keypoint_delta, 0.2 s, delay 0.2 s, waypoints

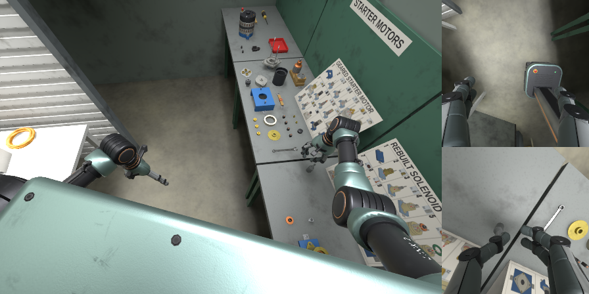R 408 745 382, -8 100 3, -65 -8 75, 17, tips 0 -17 146, 12 16 146, -12 16 146. L -288 681 253, 0 100 0, 97 0 -25, 126, tips 0 75 145, 12 -74 147, -12 -74 147. Base. Camera 1660, 0 86 50, 100 0 0

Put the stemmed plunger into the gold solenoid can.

R528502486501499495502499507t500500500i500501499m500500500 L500500501500501501500500501 B499500500
